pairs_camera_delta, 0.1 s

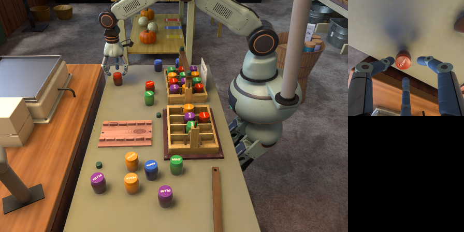R -274 -215 1281, -1 78 62, 9 62 -78, 57, tips 0 -37 147, 32 18 147, -32 18 146. Base. Camera 715, 1 -78 -63

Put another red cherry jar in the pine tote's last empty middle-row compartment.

position x=+0 y=+11 z=+9 rotation rx=+0.0 ry=+0.0 rz=+0.1 grip=+9 thumb thumb_x=+0 thumb_y=-4 thumb_z=+0 index index_x=+4 index_y=+2 index_z=+0 middle middle_x=-4 middle_y=+2 middle_z=+0
